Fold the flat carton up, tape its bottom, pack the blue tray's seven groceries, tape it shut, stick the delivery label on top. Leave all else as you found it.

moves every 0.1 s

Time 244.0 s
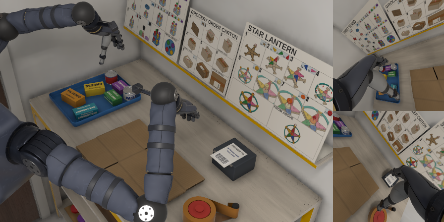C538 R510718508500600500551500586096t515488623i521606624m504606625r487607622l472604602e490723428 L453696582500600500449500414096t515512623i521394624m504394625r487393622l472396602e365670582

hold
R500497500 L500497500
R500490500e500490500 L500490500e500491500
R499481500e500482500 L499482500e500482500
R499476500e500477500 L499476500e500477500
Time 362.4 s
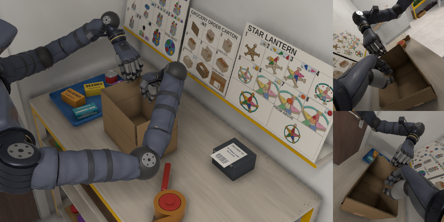C538 R486725556489598514446483582010t515534624i521559625m504559625r487560622l472562610e486712462 L465725586509598485444517581011t515466625i521440626m504440626r488440622l472438609e381718610

R499502501502497496500 L501501498503503497500
L501500500
L500500500
R500502499 L499502501
R501513496 L497512504
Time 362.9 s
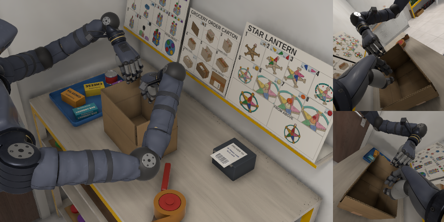C538 R486726556491599514445483582010t515534624i521559625m504559625r487560622l472562610e485713462 L465726586510599486445517582011t515466625i521440626m504440626r488440622l472438609e381719610

R504526492500501501500 L495526507500501500500
R509538487 L493538512
R513542481500501500500e498521478 L490542519
R518529472e501513472 L483530528
R522515465e503506470 L476515535
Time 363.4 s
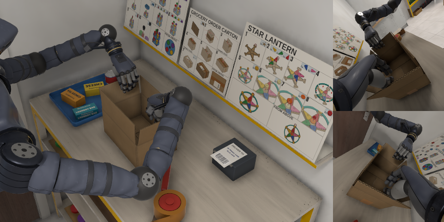C538 R493743546491598515446483582008t515536624i521559625m504560625r487560622l472562610e485722452 L459743597510599486446517582008t515464624i521440626m504440626r488440622l472438609e373725610

R524517462 L474517537
R523525465 L477525534
R517527475t500495501 L484527525t499505501
R511521485t500490502 L491520515t498510502
R502501497t500488503 L498501503t498513503
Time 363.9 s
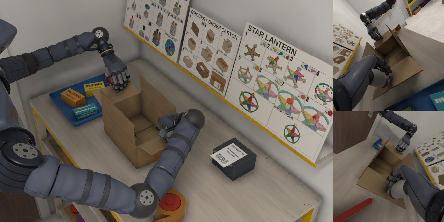C538 R501753532490598515446482582004t515540623i521559625m504559625r487560622l472562610e484726441 L451753609510598485446517582004t516460623i521440626m504440626r488440622l472438609e365726611

R495480508t500487503 L505480492t498513503e504492503
R489462518t500489502 L512462483500501500500t499511502e512487504
R485453524 L516453476t499508502
R479455532 L522455468t500505501
R473464537501500501500t500503500 L527466462499500499500t501497500
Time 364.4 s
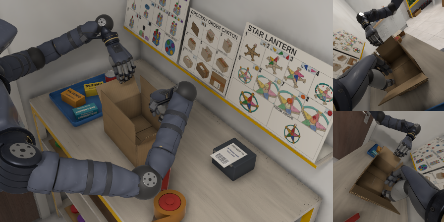C538 R493733545490598515446483582016t515528625i521559625m504560625r487560622l472562610e487718450 L459733597510598486446517583017t514473626i521440626m504440626r488440622l472438609e372720612

R464485534502500505500t500506500 L531489462498500495500t501494499
R457506528504501509500t500506499e492515513 L534511465496500491500t501494499
R453523520505501512500e488529503 L535530469495501488500
R453529514506501513500e484536498 L535537474494501487500
R457525508505501511500e484533495 L533533483495500489500
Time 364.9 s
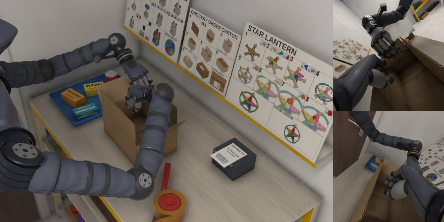C538 R469740558473594522452467581010t515534624i521559625m504560625r487560622l472562610e481727457 L478743580526594477452533581011t515467625i521440626m504440626r488440622l472438609e382729605

R461517504503500508500e488524495 L530524492497500492500
R465508500502500504500 L528514500
R467504497 L528507507
R469506494 L531504514
R470510492i501502500 L534505519
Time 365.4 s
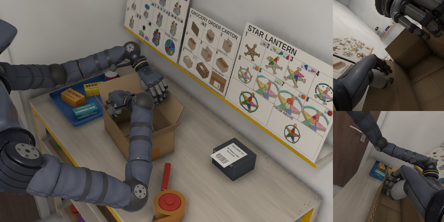C538 R452743557469592525454463581009t515534624i520557625m504560625r487560622l472562610e477736454 L492749582531592475454537580011t515467625i521440626m504440626r488440621l478439608e395730598

R472516491i501503500 L536506520
R476520490i501503501 L536509519l497500500
R483522492t506500501 L531511514r499499501l499500500
R489519494t509499501i500500501 L524511509
R498503496t510498502i500499500 L507501504t494504501
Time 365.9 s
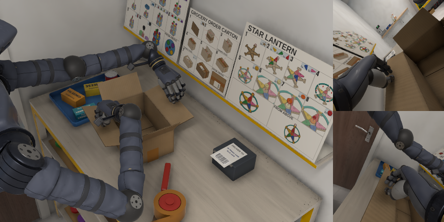C538 R442751553469592525454462580007t512537623i521560626m504560625r487560622l472562610e474742449 L509752589531592475454537580007t519462624i521440626m504440626r487440622l472438609e416715588

R506486497 L489488501t494505501
R512468499t506495502 L474477501t494506501e464519526
R515458499t504495502 L465469501t495507501e460516528
R515460498t502496501 L467470499t497506501e466511521
R513469497t499498500 L475476498t500502501e476504515
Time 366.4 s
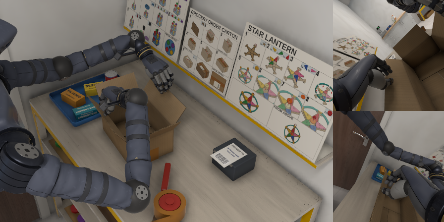C538 R448734552468592524454463580012t520532625i521560626m504560625r487560622l472562610e479734451 L496739589532592476453537580013t512469625i521440626m504440626r487440622l472438609e401722599

R508482498t496501499 L486486497t502498500e487501508
Rt496502499 Lt503497500
hold
hold
R505488496 L497488505500499501500t501502500i500498500m500498500r500498500l500498500
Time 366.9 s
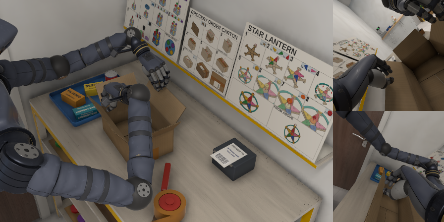C538 R450731552468592524454463581011t515534624i521560626m504560625r487560622l472562610e480732452 L493736588531592476453537580011t515466625i521440626m504440626r487440622l472438609e398722601

R512479489501501501500 L493479513502497504500t500511500i500489500m500489500r500491500l500490500
R527485474503502503500 L483484529504492509500t500519500i500481500m500482500r500481500l500482500
R540497460504503504500 L474496544505487514500t500525500i500475500m500477500r500475500l498476500
R548503453505505504500 L470502552504482517500t500521500i500479500m500483500r500480500l500482500
R548504453505506504500 L470503553502477517500t500514499m500487499r500487499l501491499
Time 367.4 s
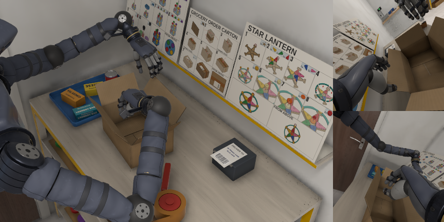C538 R466726537465588531460456580011t515534624i521560626m504560625r487560622l472562610e481732436 L483732607516598486433521571059t515490625i521415626m504417626r487415622l471413610e392715607

R547505453506508504500 L470504553500472516500t500506499l502498499
R547504454506509503500 L471504551498468514500l501497499e472491514
R547504453506511502500e488500454 L472504548497467511500l500499500e470493513
R547504453506513501500e486498456 L474506544496468508500
R546505453506515500500e484498459 L479522537496473506500l500499500
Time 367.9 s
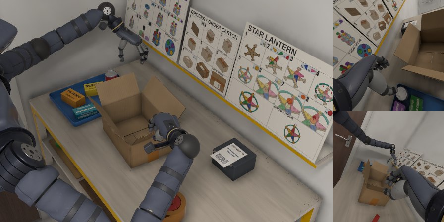C538 R494728509470581550480444580011t515534624i521560626m504560625r487560622l472562610e475734410 L466735636500599485401503517071t515496624i521410626m504411625r487410621l473410609e378711614

R546504454505516498500 L484541529497479504500
R546504454505517497500 L489555519498488502500
R546504454504518496500 L493559511
R545505454503520495500 L497551505
R543504456503520494500e482493473 L498538503501500500500
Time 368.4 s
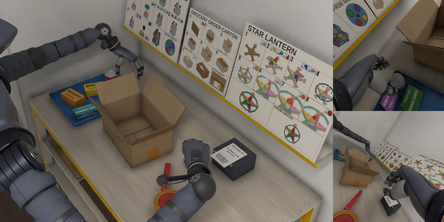C538 R520730484496578563503437578011t515534624i521560626m504560625r487560622l472562610e465733392 L462763643500598482400500502071t515496624i521410626m504411625r487410621l473409608e372720612

R536503463502518495500 L498520502
R526502473501513496500 L499507500
R514501486500507497500 L500501500
R505501496
hold
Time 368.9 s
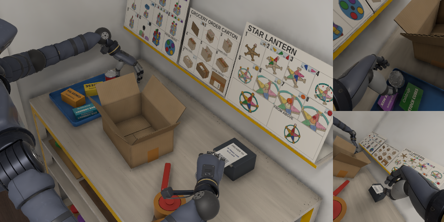C538 R530731474511577563512436576011t515534624i521560626m504560625r487560622l472562610e460731386 L461766644500598482400500502071t515496624i521410626m504411625r487410621l473409608e372722611

hold
hold
hold
L501515498
L502530497
L501534497
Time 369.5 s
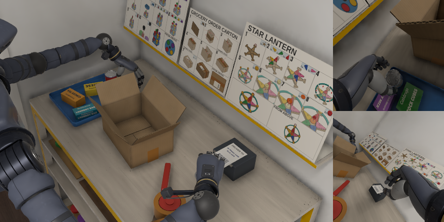C538 R530731474510577563512436576011t515534624i521560626m504560625r487560622l472562610e460731386 L462772643500598482400500502071t515496624i521410626m504411625r487410621l473409608e373725610

L500527499
L500515500
hold
hold
Lt500495500i500502499m500504500r500505500l500504501
Lt500494500i500503499m500505500l500505501
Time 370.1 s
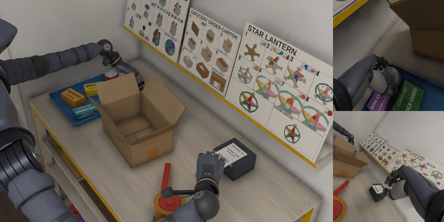C538 R530731474510577563512436576011t515534624i521560626m504560625r487560622l472562610e460731386 L462780643500598482400500502070t515495624i521411626m504411625r487410621l473410609e374727609

Lt500494500i500504500m500505500r500506500
Lt500495500i500506500m500505500r500505500l499500499
Lt500495500i500506500m500505500r500505500l499498499
Li500505500m500505500r500505500l499497498
Lt500501500i500505500m500505500r500505500l499497498
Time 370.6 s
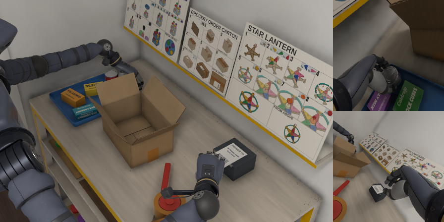C538 R530731474510577563512436576011t515534624i521560626m504560625r487560622l472562610e460731386 L462780643500598483400500502055t515488624i521418625m504419625r487419621l474418611e374727609

Lt500499500i500501500m499500500r500505500l499498498
Lt501488499i500505500m500501500r500503500l499504498
Lt502475496i500509499m500503499
Lt502469494i500514498m500507499
Lt502472494i500515498m500508498
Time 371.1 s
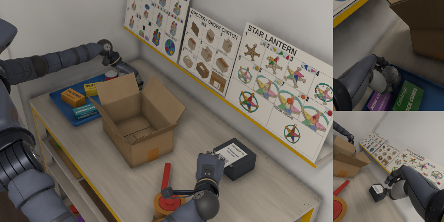C538 R530731475510577563512436576011t515534624i521560626m504560625r487560622l472562610e460731386 L462780643500598483400500502051t515484624i521418625m504419625r487423621l473422609e374727609

Lt502473494i499518497m500511498r500502500l500502500
Lt502473494
Lr500502500
L500497499
L500485500
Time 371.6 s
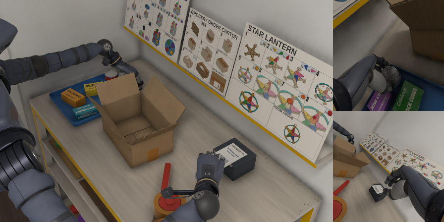C538 R530731475510577563512436576011t515534624i521560626m504560625r487560622l472562610e460731386 L462779642499598482400500502051t515485624i521419625m503420625r487426621l473423609e374727609

L499470499500501500500
L494453495501505498500
L487443489502509497500e478482512
L480441484503514496500e474481512
L477443479503518496500e474482509
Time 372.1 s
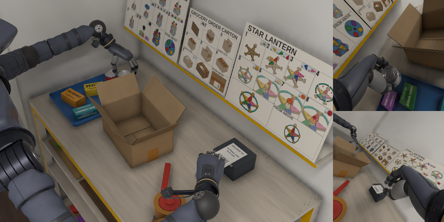C538 R530731475510577563512436576011t515534624i521560626m504560625r487560622l472562610e460731386 L456752637502599486402504518051t515485624i521419625m503420625r487426621l473423609e365720614

L478443478502520496500
L480442478502521496500
L483443475503522497500
L486448469503523498500
L490462456502524499500
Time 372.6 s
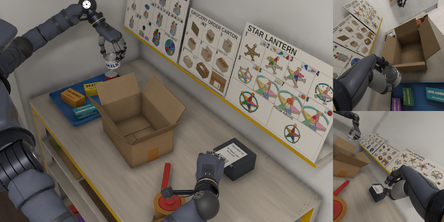C538 R530731475510577563512436576011t515534624i521560626m504560625r487560622l472562610e460731386 L446724623503600491417507555051t515485624i521419625m503420625r487426621l473423609e360711617

L494479444501524501500
L499491438501522503500
L505498436500520505500e522503497
L515504437498517507500
L522508442497515507500
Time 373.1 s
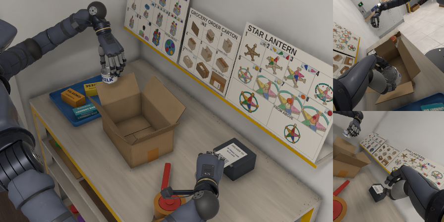C538 R530731474510577563512436576011t515534624i521560626m504560625r487560622l472562610e460731386 L448721590492599492442502582050t515485624i521419625m503420625r487426621l473423609e371712615

L524509454498512506500
L520507468498508505500t501472494m501510498
L511503483
L503501495499501501500
hold
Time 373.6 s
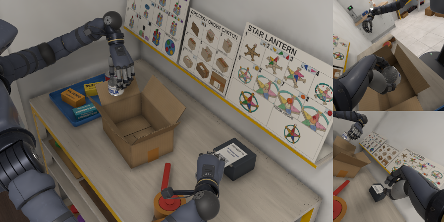C538 R530731474510577563512436576011t515534624i521560626m504560625r487560622l472562610e460731386 L455724579485598491451500587051t515485624i521419625m504420625r487426621l473423609e385714611

hold
R500500500 L500513500
L500528500
L499543501
L499552501
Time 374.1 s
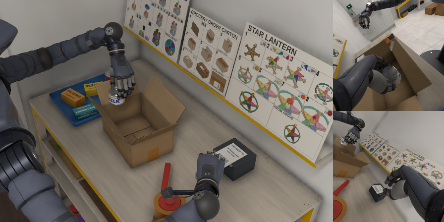C538 R530731474510577563512436576011t515534624i521560626m504560625r487560622l472562610e460731386 L455738579485598491451500587051t515485624i521419625m504420625r487426621l473423609e382719610

L500557500
L500556499
L500556499e489518494
L500555500
L500548501
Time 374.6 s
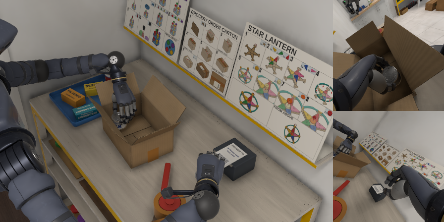C538 R530731474510577563512436576011t515534624i521560626m504560625r487560622l472562610e460731386 L455769579484598491451500587051t515485624i521419625m504420625r487426621l473423609e376730606

L500538500
L500525500
L499515499t501479496i500513499m501508499
L500506499t500493499i500504500m500503500
Lt500501500i500499500m500499500r500499500l500499500
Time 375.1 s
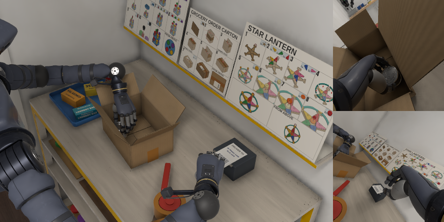C538 R530731474510577563512436576011t515534624i521560626m504560625r487560622l472562610e460731386 L455779579485598491451500587052t515486624i521418625m504419625r487426621l473423609e375735604

Lt500502500i499498500m500498500r500497500l500497500
Lt500503500i500497500m500497500r500496500l500496500
Lt500504500i500496500m500496500r500495500l500495500
Lt500507500i500494500m500495500r500490500l500490500
Lt500505500i500498500m500497500
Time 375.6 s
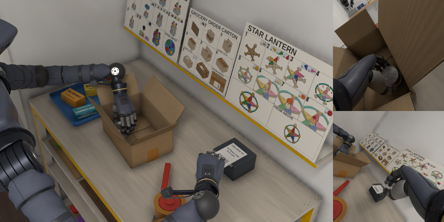C538 R530731475510577563512436576011t515534624i521560626m504560625r487560622l472562610e460731386 L455779579485598491451500587064t515492624i521412625m504414625r487417622l473414609e375735604

Lm500499500
Lt501500500i500502500l500499500
Lt500499500
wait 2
L499488500
L500475500
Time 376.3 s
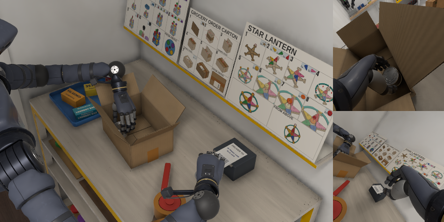C538 R530731475510577563512436576011t515534624i521560626m504560625r487560622l472562610e460731386 L455775579485598491451500587064t515493624i521414625m504413625r487413621l473411609e375734604

L500459500
L500447500
L500439500
L500436500e509474510
L499436503500498500500
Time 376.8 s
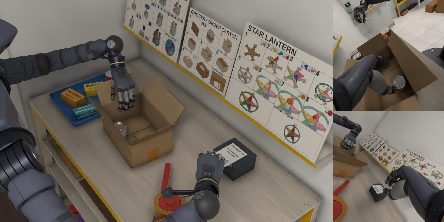C538 R530731474510577563512436576011t515534624i521560626m504560625r487560622l472562610e460731386 L455745579485599492451500587064t515493624i521414625m504413625r487413621l473411609e379724609

L498440510500494500500t500504500i500496500m500497500r500496500l499497499
L494457530500484500500
L490477550499474500500i500497500m500497500
L488493561499468500500l500499500
L487501564500466500500
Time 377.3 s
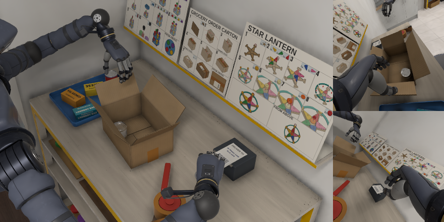C538 R530731475510577563512436576011t515534624i521560626m504560625r487560622l472562610e460731386 L451729601490598486420501560071t515496624i521410625m504410625r487410621l472407608e370715615

L487504565500466501500
L488504564500466500500
L488505563501466500500
L487505563501466500500e475491502
L487504564500465500500e480489502
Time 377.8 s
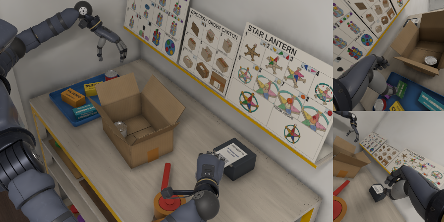C538 R530730475510577563512436576011t515534624i521560626m504560625r487560622l472562610e460731386 L445732636500598482400500499071t515496624i521410625m504410625r487410621l473409608e353711617

L487505563500466500500
L488507562501466500500
L489512561501467500500
L490524554501472500500
L492539545501478501500
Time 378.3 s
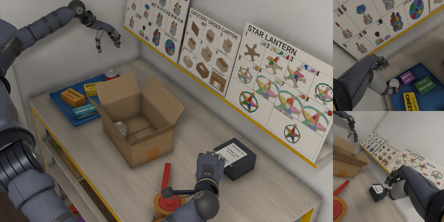C538 R530731474510577563512436576011t515534624i521560626m504560625r487560622l472562610e460731386 L439740668510598485417500444071t515496624i521410625m504410625r487410621l473409608e350709617

L496553530501487501500
L498560516501494500500
L500554507
L500540503
L500521501
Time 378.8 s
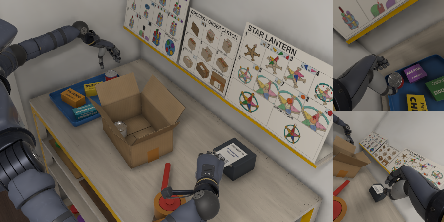C538 R530731475510577563512436576011t515534624i521560626m504560625r487560622l472562610e460731386 L438765675511598486422500437071t515496624i521410625m504410625r487410621l473409608e353718615

hold
hold
hold
hold
hold
L500516500
